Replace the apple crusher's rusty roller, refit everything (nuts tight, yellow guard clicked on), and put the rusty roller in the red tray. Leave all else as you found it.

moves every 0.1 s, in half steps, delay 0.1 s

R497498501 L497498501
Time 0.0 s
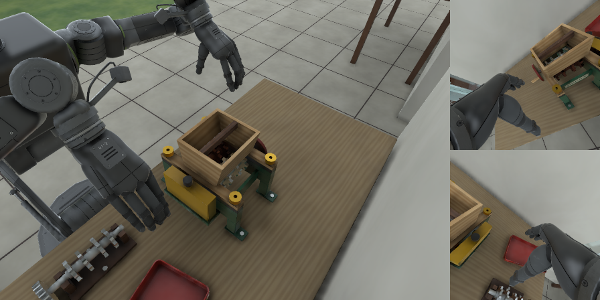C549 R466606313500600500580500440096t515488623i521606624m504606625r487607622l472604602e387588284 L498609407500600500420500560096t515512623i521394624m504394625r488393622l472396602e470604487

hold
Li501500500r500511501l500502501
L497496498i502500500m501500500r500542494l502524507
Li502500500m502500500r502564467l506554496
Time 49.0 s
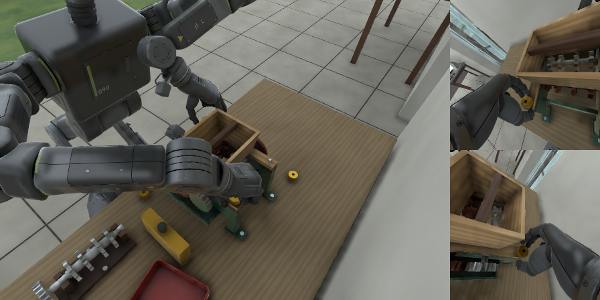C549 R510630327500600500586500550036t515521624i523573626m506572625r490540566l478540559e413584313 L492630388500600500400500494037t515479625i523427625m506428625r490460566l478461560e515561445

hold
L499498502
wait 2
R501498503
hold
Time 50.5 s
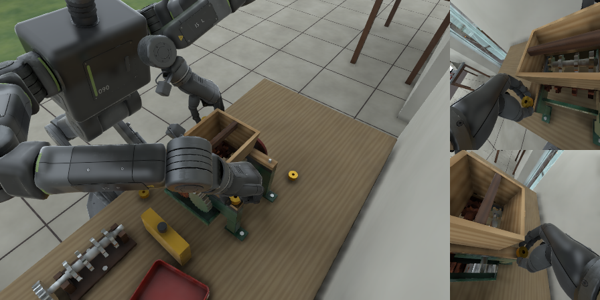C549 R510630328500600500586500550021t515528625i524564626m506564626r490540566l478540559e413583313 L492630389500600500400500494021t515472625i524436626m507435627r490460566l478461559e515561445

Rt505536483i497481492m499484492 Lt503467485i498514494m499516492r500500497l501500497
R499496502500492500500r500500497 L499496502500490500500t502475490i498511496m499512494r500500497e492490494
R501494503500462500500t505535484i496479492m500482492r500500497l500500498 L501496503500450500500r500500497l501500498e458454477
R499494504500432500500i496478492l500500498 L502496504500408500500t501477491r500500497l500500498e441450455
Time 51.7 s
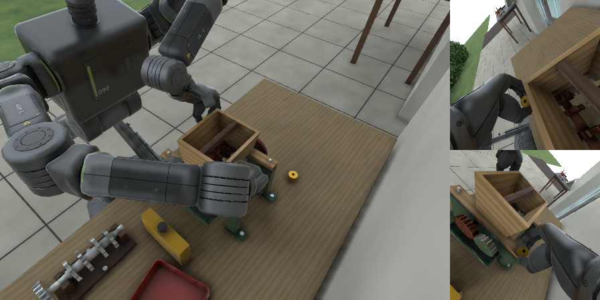C549 R510630327500600501542500591017t515531624i526562626m506562625r491541557l478541552e429590322 L492630388500600500438500422018t516469624i524437625m507435625r490459557l478459552e501551434

Rt502517495i497491497m500492497r500500501 Lt501483495i499507498m499508497
Rt501500500i501500500m499500500r500499501l500499501 Lt500501500i501500500m500500501r501500500
Rt500499500i500501500m499501500 Li500499500m500499500
Rt500499500i500502500m500502500 Lt500501500i500498500m500498500
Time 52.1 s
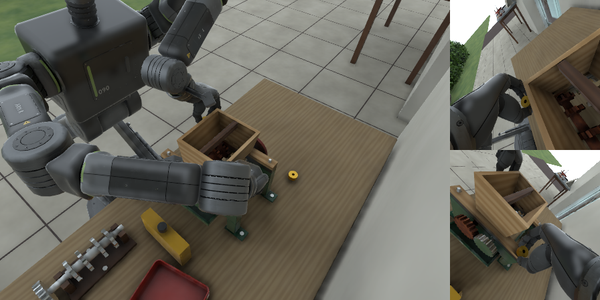C549 R510630328500600500542500591020t515528624i526563626m506563625r491540557l478541551e429589322 L492630388500600500438500422021t516472624i525436625m506435626r490458557l478459551e501551434

Rt500499500i500502500m500502500 Lt500500499i499498500m500498499
Rt501498500i500503500m500503500 L501498503t500501500i500497500m500496500
Rt501493500i499509500m500509500r500500502l500500502 Lt499507499i500493500m500494500r500502503l501502502
Ri498507500m501508500r499501505l501499505 Lt499507500i500495500r499501506l500502506
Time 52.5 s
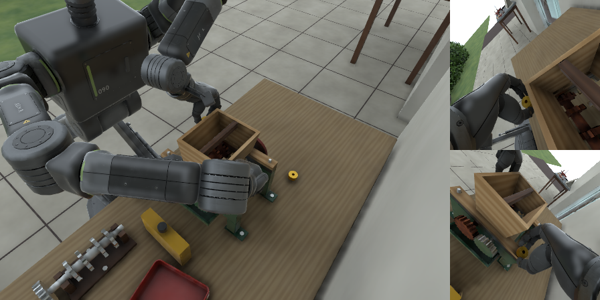C549 R510629328500600500542500591025t515526624i526566626m506567625r491540558l478541552e429589322 L492630389500600500438501422027t516474624i524433625m506432625r491458557l478459551e501551434

Rt500496500m501504500 Li500496500
Rr500499503l500500503 Lt500501500r500500503l500500503
Rr500499503l500500502 Lr500500502l501500502
Rr500500502 Lt500499500r500500502
R495498504506524506500r500500502l500500502 L496498509493526496500l500500502
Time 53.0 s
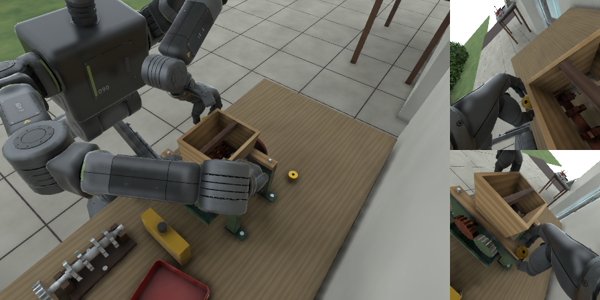C549 R510630328500600500542500591036t515521624i524572626m507572625r490539564l478540557e429590322 L492630389500600500437500422037t515479624i524428625m506428625r490460563l479461557e501551435

R491496511512564518500r500500502l500500501 L491498520483566486500r500500502
R498496521514574519500r500500502e455488470 L500496529480576484500r500500502l500500501
R517494536511552512500l501499501e487486494 L519496532486552488500e519482566
R539498517506524506500 L538498508493522496500e519498537
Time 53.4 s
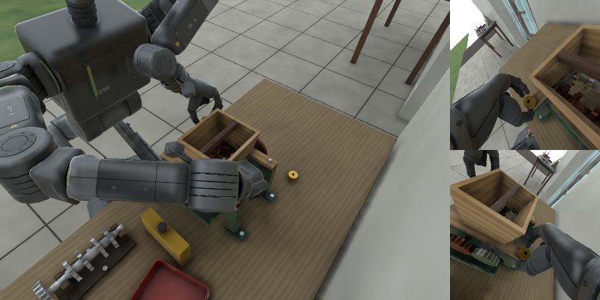C549 R509629330492599509571500570036t515521624i524572626m507572625r490540566l478540559e423588318 L492630392506599490413500450037t515479624i524428625m506428625r490460566l478461559e503547445

R552500480 L544500470e510510499
R535500449t498506499 L522500442t502494500
R481500434t491512499 L468500440t509489500
R436500448t494513499 L426500463t507487500
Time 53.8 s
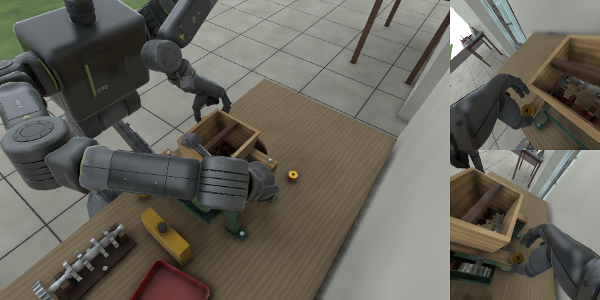C549 R516629328490599511576500565044t518513625i524572626m507572625r490540566l479539560e431589323 L497629388506599487411500455045t510488624i524428625m506428625r490460566l479461559e504548444

R426494481t499503500 L424496502t502497500
R442490521t501499500 L449496533t499501500
R453494548i501488498e449492475 L465500556m498511498
R473496554i501481498e475492490 L486500560i499501500m497518497
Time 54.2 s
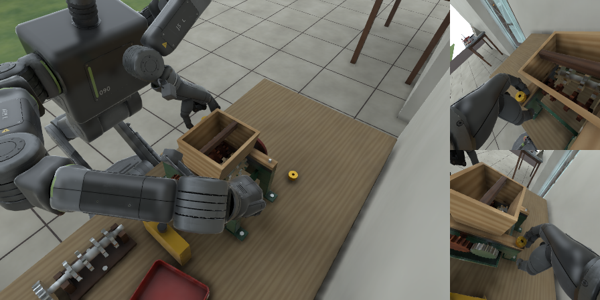C549 R507630323492599511576499564043t514523624i524586626m505575626r490540566l479539560e417588314 L488629386508599487411501455044t516478624i526424625m508414627r490460566l479461559e498546438

R518498563i499482497m502493499e536496522 L534498549i496509500m498517497
R565498539i499495499m502489498 L573498520i496512499m499504499
R586502497i500502501 L582502478i498505500m500498501
R564506459i500505502m500499500 L553504446i499500500m501495501
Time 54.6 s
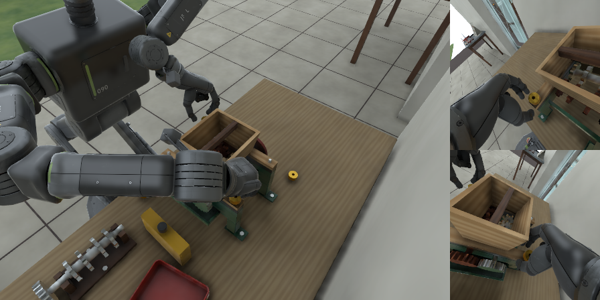C549 R509628332491599511576500565033t515522624i524567624m506572625r490540566l479539560e421587317 L491629393507599487411501455033t515479624i524428625m506432624r490460566l479461559e503546446

R499502437m500501500 L488500439i501498500
R444502440t491512499e445498460 L433500453t509488500i501498500e454494433
R424496470t498504500m500501500 L417496490t503495500
R436490510t500501500 L437494523t501499500
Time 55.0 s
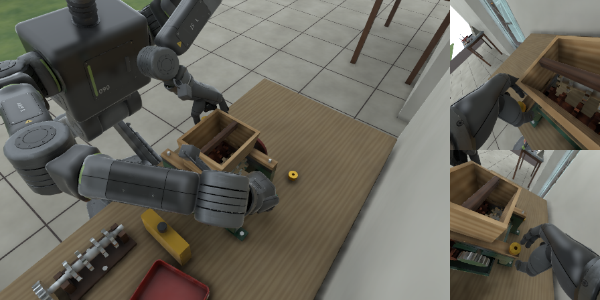C549 R512630322490599511576500566036t515521624i524572626m507572625r490540566l479539560e427590320 L493630383506599488411500454037t515480624i524428625m507427625r490460566l479461559e501549438

R452494543t501499500i501490499 L461500551t499501500m498509499
R463494555i501482498 L476498561t499501500m497517498
R504496563i500480498m501496500 L518498556i497506499m497519497
R552496552m503489498 L564498533i496512499m499508498
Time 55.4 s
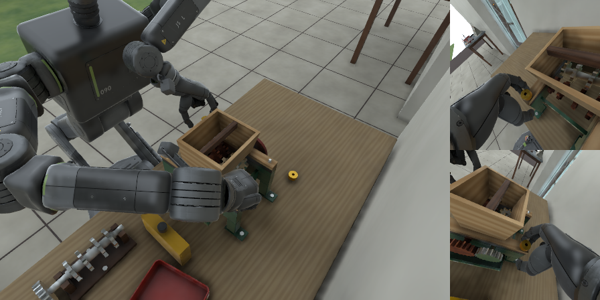C549 R505629326491599511576500565043t515522624i524576626m504582627r490540566l479539560e416588313 L487630389507599488411501455043t515479624i527418626m506424626r490460566l479461559e499546439

R584500511500498500500i500501500m501493498e602508564 L583500491i498508499m500499500
R576506469i500504501m501499500e600512567 L567504454i500501500m501496501
R518504440i500505501e537508525 L505500438
R458502433t491512500e463504473 L446502444t510488500
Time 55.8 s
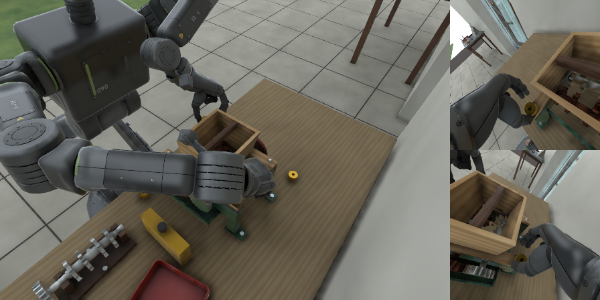C549 R514629330490599511576501566044t524511625i524570625m507571625r490540566l479539560e429589322 L496629390506599488411500455044t506489624i523430625m506430625r490460566l479461559e505549445

R427498458t496507499e421494445 L419498477m500499500
R431492499t499502500 L432494515t501498500i500499500
R448494535i500494499 L455498545
R454494554t501499500i502484499 L466500561t499501500m497514497
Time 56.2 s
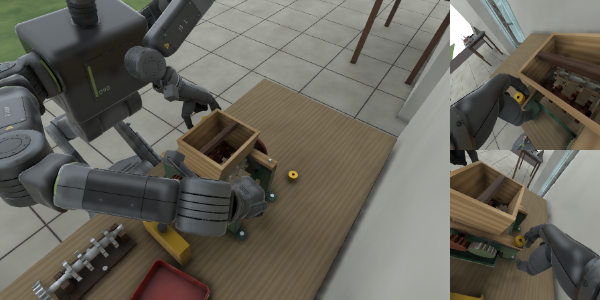C549 R508630321492599511576499565041t514522624i522586626m507572625r490540566l479539560e421588316 L488629383507599488411501454041t516478624i523428625m509416627r490460566l479461559e499548436

R489496560i501480498 L501500559m497518497e517492540
R538498562i499484498m503490498 L553498543i496512499m499513497
R578500524i500498500m501490498 L582498504i498511499m500501500
R583504481i500504501m500498499 L575502464i500502500m500497501
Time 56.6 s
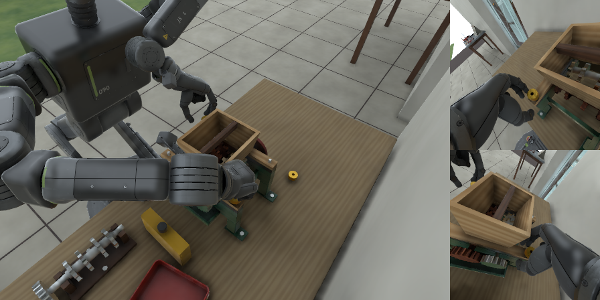C549 R506629331491599510576500565034t515522624i524568624m506573626r490540566l479539560e418588315 L489629393507599487411501455035t515478624i524427625m506431624r490460566l479461559e502546444

R538504446m500501500e558506543 L526502440
R475502433t491509499 L462500441t509491501
R432498450t493511499 L421500466t507489500i500499500m500499500
R427494487t498503500i500501500 L425496505t502497500i500499500
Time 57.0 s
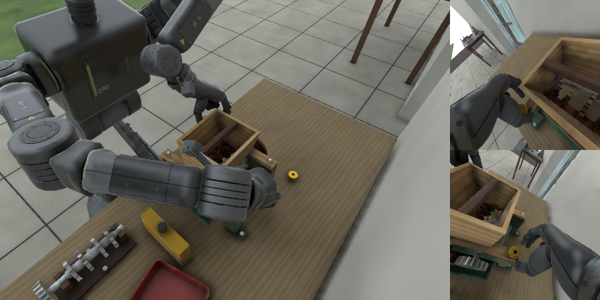C549 R515630324490599511575500566037t516519624i524571625m506572625r490540566l479539560e429589322 L495630385506599488411500455038t514481624i523429625m506428625r490460566l479461559e503549440

R444492525t499500500 L449496536t499500500
R452496550t501498500i501487499 L464498558t499501500m498512498
R467494553497502501500i501482499e467488485 L480498559502504504500t499501500m497518498
R499496552497508498500i499483498m502492499e502488501 L513498542505510503500i496510499m499515497
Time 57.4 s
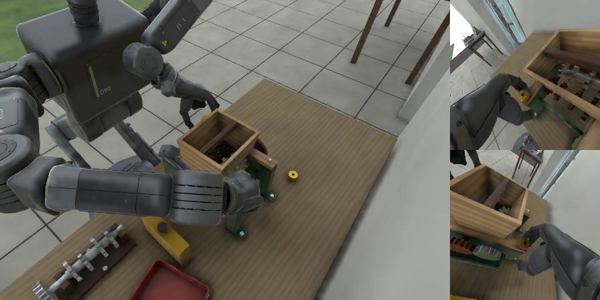C549 R506629324492599510576499565044t514522624i525583626m504580626r490540566l479539560e416588314 L487630388507599488411501455045t515478624i527419626m507418626r490460566l479461559e499547438

R531496526493518493500i500496499m501488498e512486511 L540498512511530505500i497513499m500503500
R541504496485526490500i500502500 L544502481522562507500i499508499m500497500e535518533
R531504480482526488500i500505501m501499500 L528502468523572506500i500501500
R512498486488516492500m500502501 L509498480513546502500i501498500
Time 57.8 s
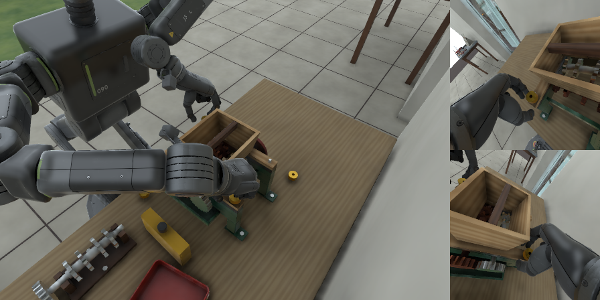C549 R508629330496600505583500556033t515521624i524569625m506571625r490540566l479539560e415585314 L490630391502600494403500475033t515478624i523430625m506430625r490460566l479461559e505548446

L497496493504518501500
L496496502
hold
hold
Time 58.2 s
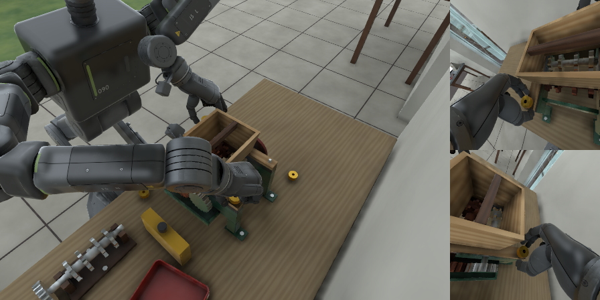C549 R510629328500600501586500550036t515521624i524572625m506572626r490540566l479539560e413583313 L492630389500600500400500495036t515479624i524428625m506428625r490460566l479461559e507549447

hold
R501498503
L501498503
hold
hold
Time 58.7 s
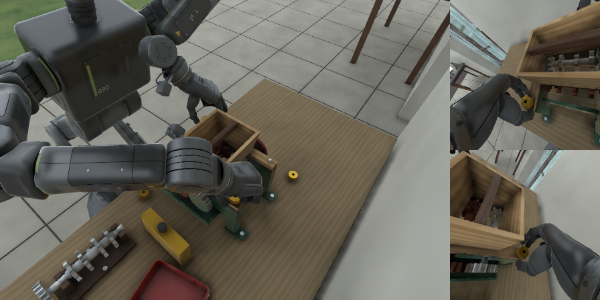C549 R510629328500600501586500550036t515521624i524572625m506572626r490540566l479539560e414583314 L492630389500600500400500495036t515479624i524428625m506428625r490460566l479461559e507549447

hold
R493500507510482507500 L492498512486458496500
R490500515517466514500 L490496522474424492500
R505500528518468512500 L506496531477428492500
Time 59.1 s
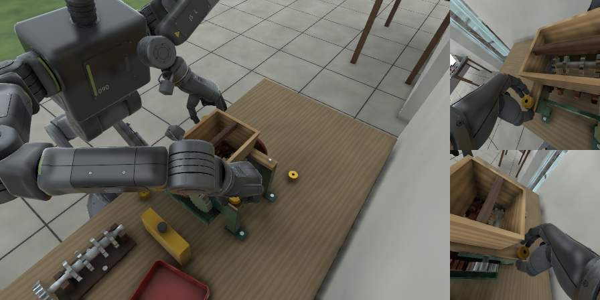C549 R509629329497600504583500556036t515521624i524572625m506572626r490540566l479539560e415584314 L491630390502600495402501479036t515479624i524428625m506428625r490460566l479461559e506549446

R528496531512482508500 L531496526488460497500
R545496504 L542498495496484499500e509506508
R548496467 L541498457e501512481
R507498442t496509500 L494500441t504491499e480508448
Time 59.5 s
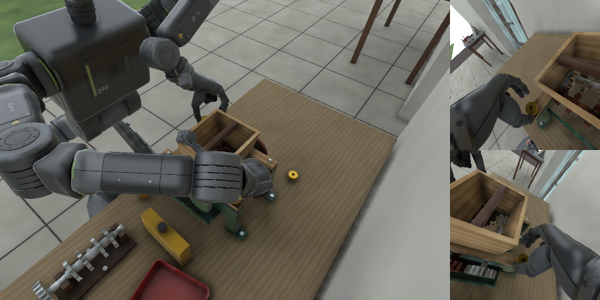C549 R514629331491599511576500565046t520511625i524572625m506572626r490540566l479539560e425588319 L496629391507599488411500455045t508488624i524428625m506428625r490460566l479461559e506548446

R453500437t494514499 L444502448t508486500e461500433
R426498463t498506500 L420500483t503493499
R434492501t500501500 L434494516t501499500
R451494537t501498500i501492499e446490473 L457496546t499502500
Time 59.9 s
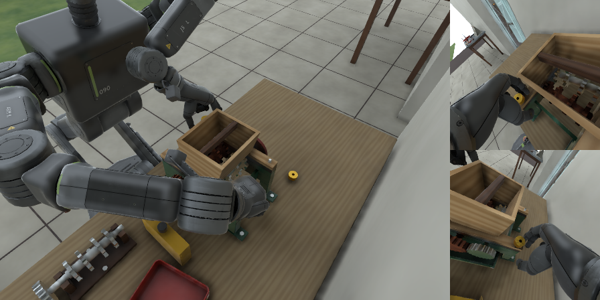C549 R509630321492599511576499565040t514523624i522584626m506572626r490540566l479539560e422589317 L489629383508599488411501454039t516476624i524428625m508417627r490460566l479461559e500549436

R458496551i501483499 L470498559m498516498
R494496559i500481498 L508498556m498518497
R547500556i499489499m503487498 L559498537i496513499
R583502517i500499500m501490497 L585500495i498510499m500501500
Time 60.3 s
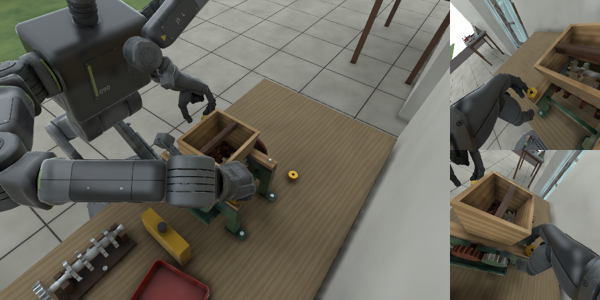C549 R505629330492599510576500565036t515521624i524569625m506575626r490540566l479539560e415587313 L487629393508599487411501455036t515478624i524425625m506430624r490460566l479461559e501546441

R584506475i500504501m500498499 L575504456i499502500m501497501
R529502442m500501500e545506533 L515502438i500499500m501496501
R464500432t491511499i500503500m500503501e470496480 L450500442t510489501i501497501
R426496455t495510499 L419498474t505491500
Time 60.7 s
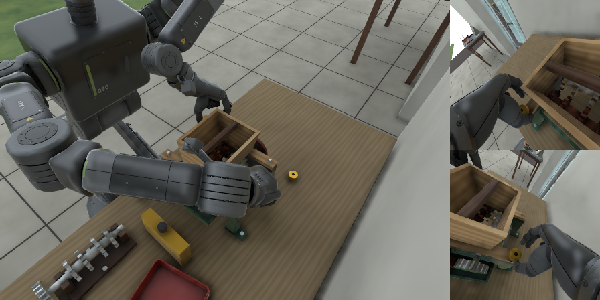C549 R515630325491599511576500565038t516518625i524571625m506571625r490540566l479539560e430590323 L496630385506599488411500454039t513482624i523429625m507428625r490460566l479461559e505550443

R428492495t499502500i500501500 L429494513t501498500i500499500
R447494532 L457496543m499504499
R453494553i501485499 L466498561m497514498e499484523
R484496559i501481499m501498500 L495498557m497519497
